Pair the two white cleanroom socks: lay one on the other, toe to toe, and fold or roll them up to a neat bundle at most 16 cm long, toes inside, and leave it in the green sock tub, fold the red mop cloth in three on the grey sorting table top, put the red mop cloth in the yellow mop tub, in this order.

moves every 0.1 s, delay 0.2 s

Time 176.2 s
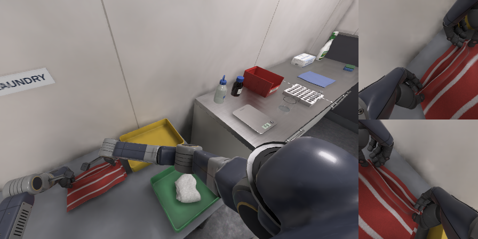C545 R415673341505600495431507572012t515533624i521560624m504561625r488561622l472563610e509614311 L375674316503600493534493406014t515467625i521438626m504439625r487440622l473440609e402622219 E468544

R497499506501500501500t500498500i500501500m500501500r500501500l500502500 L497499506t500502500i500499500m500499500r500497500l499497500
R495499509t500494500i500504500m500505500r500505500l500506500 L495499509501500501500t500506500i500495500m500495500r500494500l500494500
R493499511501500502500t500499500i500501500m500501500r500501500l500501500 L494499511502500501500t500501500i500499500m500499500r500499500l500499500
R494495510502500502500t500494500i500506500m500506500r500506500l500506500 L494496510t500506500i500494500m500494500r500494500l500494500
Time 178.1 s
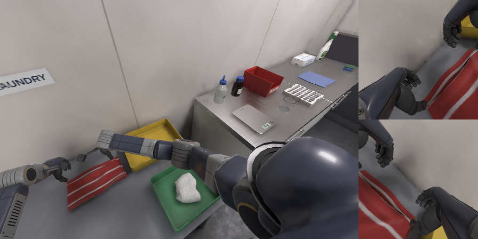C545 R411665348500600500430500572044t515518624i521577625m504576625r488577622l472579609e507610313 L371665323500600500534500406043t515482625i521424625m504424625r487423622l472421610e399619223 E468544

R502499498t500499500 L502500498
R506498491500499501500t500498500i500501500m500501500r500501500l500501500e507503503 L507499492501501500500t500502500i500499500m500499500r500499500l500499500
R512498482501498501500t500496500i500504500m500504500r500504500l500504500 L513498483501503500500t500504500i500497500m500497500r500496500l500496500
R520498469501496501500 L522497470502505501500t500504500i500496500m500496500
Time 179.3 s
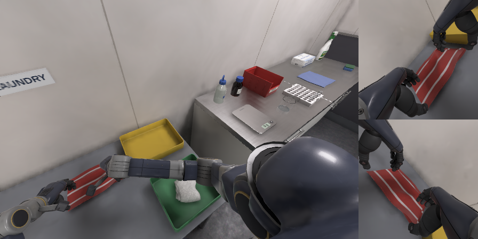C545 R426662320495600504422493562059t515510624i521584625m504584625r488584622l472587609e527626305 L389662297498600506521507402059t514490625i521416625m504416625r487415622l472413610e422635200 E468544

hold
hold
hold
R502500500
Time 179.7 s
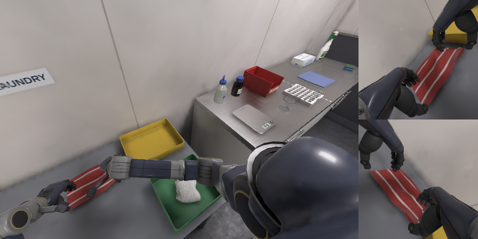C545 R426663319495600504421493561060t515510624i521584625m504584625r488585622l472587609e528626305 L389663297499600506521506402059t514490625i521416625m504416625r487415622l472413610e423635200 E468544

R502500501
hold
hold
R501503502 L500502501
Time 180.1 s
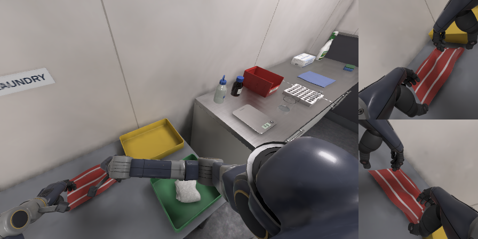C545 R427663320495600504421493561060t515510624i521584625m504584625r488585622l472587609e528626305 L389663297499600506521506402059t514490625i521416625m504416625r487415622l472413610e423635200 E468544

R500507506500499500500 L498506503501499500500
R499513511500498500500 L496513505501498500500
R498518514500498500500 L495519506500497500500
R498520511500498500500 L496520505
R499519506 L498519503
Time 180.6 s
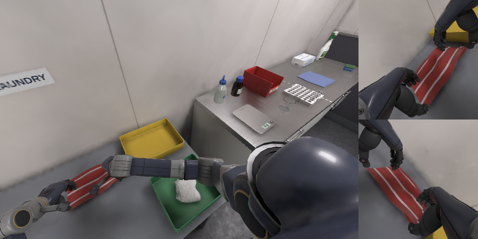C545 R426667323495600504420494560060t515510624i521584625m504584625r488585622l472587609e528626305 L388667298499600506523506403059t514490625i521416625m504416625r487415622l472413610e423635201 E468544

R500515502 L500516501
R501511500 L501511499
R501507499 L501506499
R501504500t500503500i500497500m500497500r500497500l501497500 L500504499t501497500i500503500m500502500r500503500l500503500
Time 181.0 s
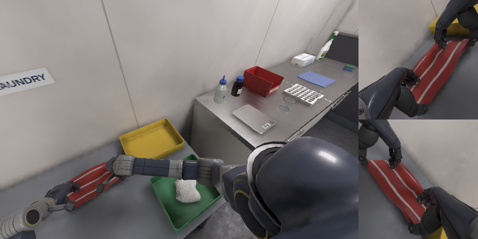C545 R425675326495600504419494559060t515510624i521584625m504584625r488585622l472587609e528626304 L387675300499600506524506403059t514490625i521416625m504416625r487415622l472413610e424635201 E468544

Rt500506500m500499500 L500504500t501495500r500507500l500507500
R500503501t501511500i500495500m500497500r500495500l500495500 L499504501501499500500t501496500i500503500m500503500r500503500l500501499
R499503502501500501500t501516499i500493500m500496500 L499504502m500501500r500505500l500505499
R498503503t501514499i500495500r500496500l500496500 L499504502t501491500i500504500m500502500
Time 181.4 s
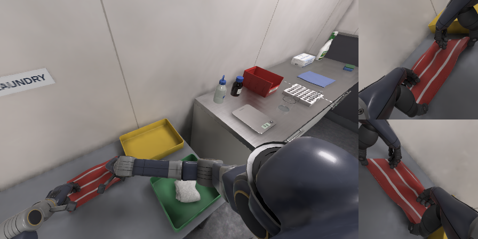C545 R425676326495600504419494559057t515510624i521582625m504583625r488583622l473584609e527626304 L386676300499600506524506403057t514490624i521418625m504418626r487418622l472416610e423635202 E468544

R499503503501500501500t501514498i500493499m500495499r500495500l500495500 L499504502501500501500t501495500i500505500m500505500r500504500l500505500
R499503502t500509499i500495499m500495499r500493499l500493500 L499504502t501495500i500505500r500505500l500505500
R499502502501500501500t500511498i500493499m500494499r500494499l500494500 L499504502502501500500t500495500i500505500m500505500
Rt500509499i500494500m500495500r500495500l500495500 L499504502t500491500i500505500m500505500r500505500l500506500
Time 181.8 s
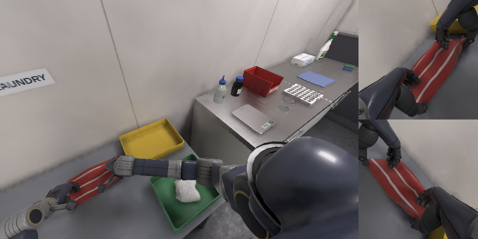C545 R424676328494600504419493558036t516525623i521574625m504578625r488577622l472578609e527626305 L386676301498600506525507403049t515486624i521422625m504422626r487423622l472422609e422635202 E468544

R499501502501500501500t500508499i500494500m500495500r500496500l500496500 L499504501502500500500t500490500i500505500m500505500r500504500
Rt500506499i500495499m500495500r500495500l500496500 L499504501t501489500i500505500m500506500r500505500l500506500
R500500501500500501500t500505499i500495499m500495500r500495500l500495500 L500503501t501496500i500505500m500506500r500505500
R500500502500500501500t500505499i500495499m500495500r500495500l500496500 L500503502502500501500t501494500i500505500m500506500r500505500l500505500
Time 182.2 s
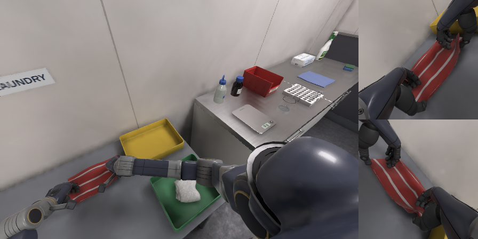C545 R424676328493600505419491558020t516535622i521567624m504572624r488571622l472572609e527626304 L385675302498600508524508403039t514481624i521428625m504427626r487429622l472428609e422635202 E468544

R499500502i500496500l500496500 L500503502t501497500i500505500m500506500r500505500
R499500502501500501500t500504499i500497500m500496499r500497500l500497500 L500503501t501493500i500505500m500506499r500505500l500505500
Ri500497500m500496500r500497500l500497500 L500503501501500500500t501497500i500505500m500505499r500505500
R500500501t499504499i500497499r500497500l500497500 L500503502t500493500i500505500m500506500r500506500l500505500
